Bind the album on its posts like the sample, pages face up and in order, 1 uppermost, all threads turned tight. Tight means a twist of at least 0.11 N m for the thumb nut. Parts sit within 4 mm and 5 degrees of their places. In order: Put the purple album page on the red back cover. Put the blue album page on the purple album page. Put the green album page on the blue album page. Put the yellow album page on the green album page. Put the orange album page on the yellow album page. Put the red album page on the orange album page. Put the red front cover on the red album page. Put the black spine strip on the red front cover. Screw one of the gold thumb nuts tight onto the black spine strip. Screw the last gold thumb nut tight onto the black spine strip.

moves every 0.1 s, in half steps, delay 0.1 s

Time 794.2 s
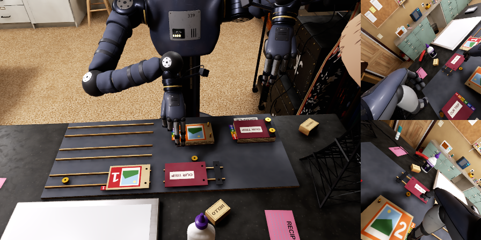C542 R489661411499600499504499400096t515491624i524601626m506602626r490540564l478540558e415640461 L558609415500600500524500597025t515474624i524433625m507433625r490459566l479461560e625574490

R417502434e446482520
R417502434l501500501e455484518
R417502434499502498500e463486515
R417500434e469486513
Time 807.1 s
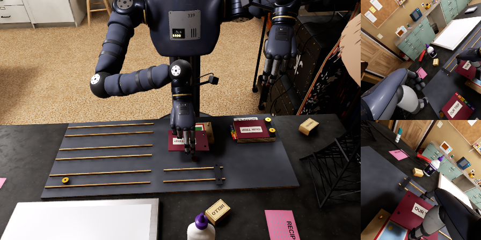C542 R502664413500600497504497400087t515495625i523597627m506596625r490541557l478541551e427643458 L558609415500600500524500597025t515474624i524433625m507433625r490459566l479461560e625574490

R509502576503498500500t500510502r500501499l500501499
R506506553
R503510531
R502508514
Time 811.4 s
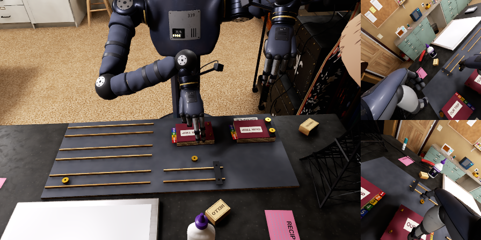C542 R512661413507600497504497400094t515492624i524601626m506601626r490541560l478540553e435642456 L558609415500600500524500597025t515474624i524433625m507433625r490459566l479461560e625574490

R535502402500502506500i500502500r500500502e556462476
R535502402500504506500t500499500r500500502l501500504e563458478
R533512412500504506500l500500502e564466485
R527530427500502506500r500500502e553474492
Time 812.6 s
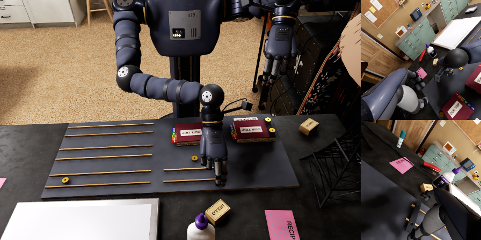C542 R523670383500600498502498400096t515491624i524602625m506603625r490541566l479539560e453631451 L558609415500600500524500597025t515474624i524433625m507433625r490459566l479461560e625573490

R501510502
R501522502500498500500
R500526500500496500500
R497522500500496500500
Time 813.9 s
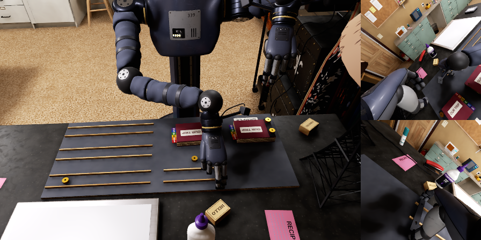C542 R523675383500600498504498400089t515494624i524599625m506597625r490541566l479539560e453634452 L558609415500600500524500597025t515474624i524433625m507433625r490459566l479461560e625573490

Rt500511502i500495501m500498501r500500499l500500499
Rt500516502i500493501m500496501r500500497l501500497
R500498500i500493501m500494500
R500488500m500493500r500500497
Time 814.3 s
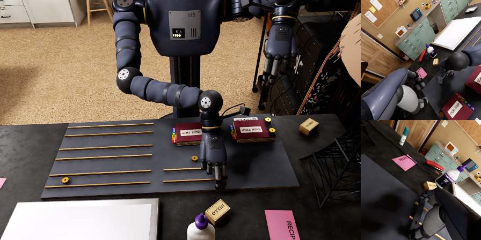C542 R523675383500600498504498400086t515497624i524598625m506598626r490541564l479539558e453634452 L558609415500600500524500597025t515474624i524433625m507433625r490459566l479461560e625573490

R500474500r500500497l501500497
R500462500
R500456500r500500497
R500462500r500500497l500500498
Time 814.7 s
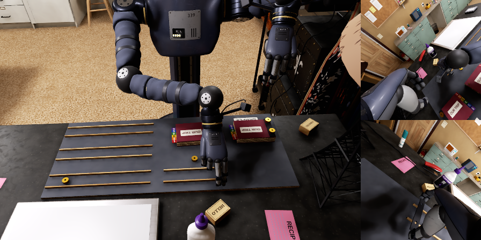C542 R523669383500600498504498400086t515497624i524597625m506597625r491540560l480539555e453631451 L558609415500600500524500597025t515474624i524433625m507433625r490459566l479461560e625573490

R500472500
R500484500
R500494500t501513501i499493501r499501498l500501498
hold
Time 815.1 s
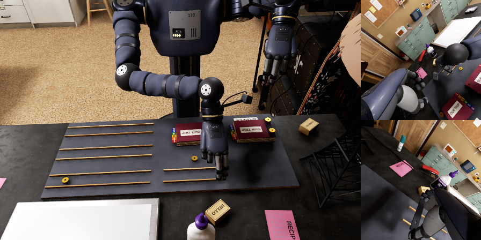C542 R523664383500600498504498400086t515497624i524597625m506597625r491540558l479539553e453629450 L558609415500600500524500597025t515474624i524433625m507433625r490459566l479461560e625573490

hold
R497500515
R494500534r500502499l500501499
R490500553e467512502
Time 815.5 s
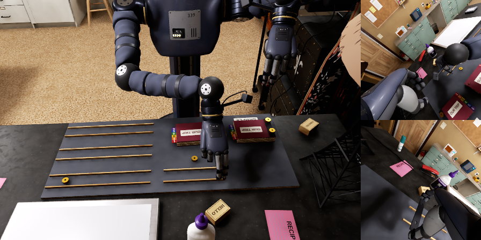C542 R522664386500600498504498400086t515497624i523597625m506597625r490541557l479540552e450631451 L558609415500600500524500597025t515474624i524433625m507433625r490459566l479461560e625573490

R490500569
R488500581
R485500591501498502500
R485500594
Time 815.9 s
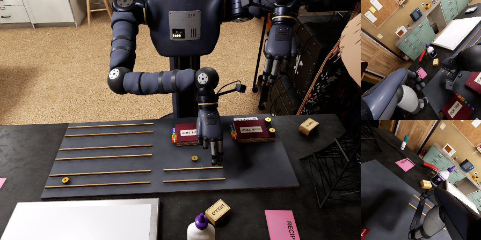C542 R520664401500600497504497400086t515497624i523597625m506597625r490543556l478541551e442636452 L558609415500600500524500597025t515474624i524433625m507433625r490459566l479461560e625574490

R485500591e472518511
R487500584e481514508
R488502573e483504504
R493506551e486494499
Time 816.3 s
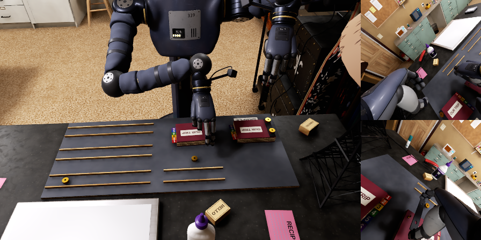C542 R517664420500600497505497400086t515497624i523597625m506597625r490543556l478541551e437639454 L558609415500600500524500597025t515474624i524433625m507433625r490459566l479461560e625573490

R496510529e489492496
R499508514e493496498
hold
hold
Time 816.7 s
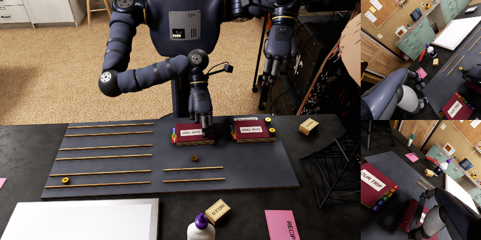C542 R516665426500600498505498400086t515497624i523597625m506597625r490543556l478541551e436637454 L558609415500600500524500597025t515474624i524433625m507433625r490459566l479461560e625573490

hold
R500500500
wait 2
R507502502500498500500
R515504503t499513501l500501500
R520506502
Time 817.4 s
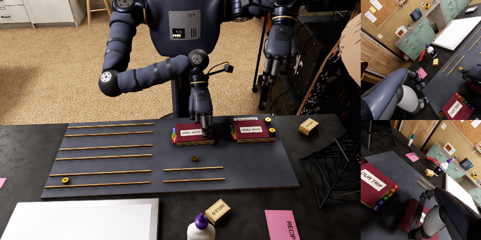C542 R516666426500600498506498400086t515497624i523597625m506597625r490543556l478541551e436638454 L558609415500600500524500597025t515474624i524433625m507433625r490459566l479461560e625574490

R517506501497498500500
R510506499
R503506500500500500500
R500508500
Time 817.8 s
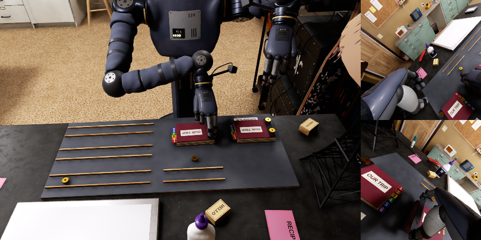C542 R520667426500600497507497400086t514497624i523597625m506597625r490543556l478542551e439638454 L558609415500600500524500597025t515474624i524433625m507433625r490459566l479461560e625574490

R498510501
R497512500
R497514500
R500510500t501513501i500492501
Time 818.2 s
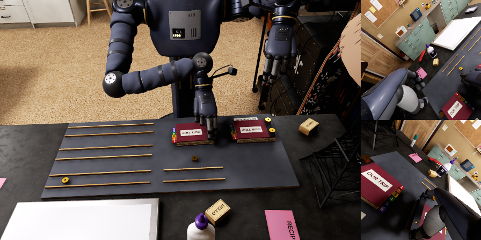C542 R520670426500600497506497400086t514497624i523597625m506597625r490543556l478542551e439640454 L558609415500600500524500597025t515474624i524433625m507433625r490459566l479461560e625574490

R502506499
hold
R500502503
R500502503
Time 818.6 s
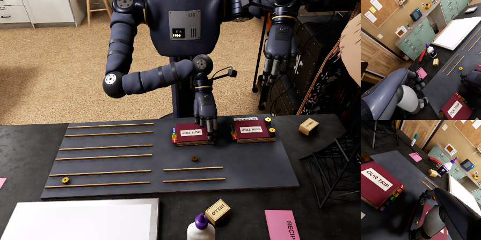C542 R520670426500600497506497400085t514497624i524597625m506597625r490543556l478542551e439640455 L558609415500600500524500597025t515474624i524433625m507433625r490459566l479461560e625574490

hold
hold
Rt501507501i500497501m500497500 L489512496500502500500
R500498500t500499500i500499500m500499500 L475526492500506500500
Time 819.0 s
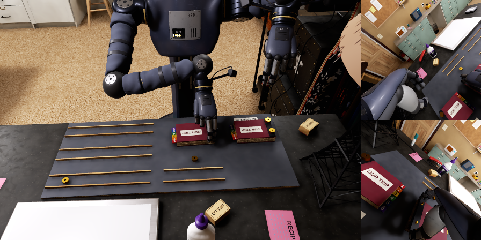C542 R520671427500600497506497400086t514497624i524597625m506597625r490543556l478542551e439640455 L557610415500600500525500597025t515474624i524433625m507433625r490459566l479461560e624574490

R499484498t500498500i500501500m500501500 L457542487500510500500
R499464498t500497500i500502500m500503500e501478489 L445554484500512500500e475498464
R497444500t500497500i500504500m500504500e497452479 L436562481500514500500
R486436499500500494500t500496500i500505500m500505500r500499502l500499501e479432476 L432566479500514500500
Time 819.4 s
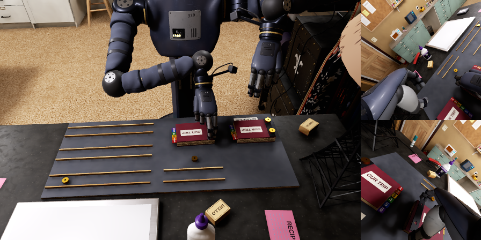C542 R520665426500600498507498400091t514494624i524599625m506599625r490543556l478542551e439638453 L548619412500600500532500595025t515474624i524433625m507433625r490459566l479461560e621574485

R451458497501500483500t501497500i500503500m500503500r500497503l501497503e425454495 L429570479500514500500
R415486496504500473500t501499500m500501500r500498506l500499504e377496525 L429570479500514500500
R394502496506500466500r500499504l501498504e354528556 L427568478498516501500
R391510495504500465500t500501500r500500503l501499506e356540580 L428568480498516501500
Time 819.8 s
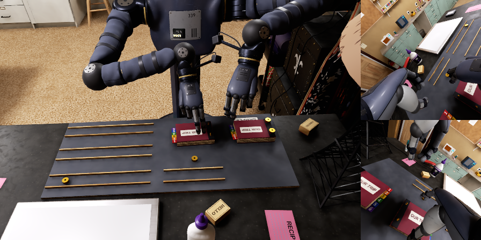C542 R508658426514599499506498400096t515490624i524603625m506603625r490540560l478540554e424630453 L532635407500600501543499590025t515474624i524433625m507433625r490459566l479461560e612576473

R400512496503502466500r500500502l501499504 L432570479500514500500
R412512496504502471500r500500502 L434570478498514501500
R432508497503500479500r500500502l500500501 L432568479498514501500
R453506498503500485500r500500502l500500501 L433568480498514501500
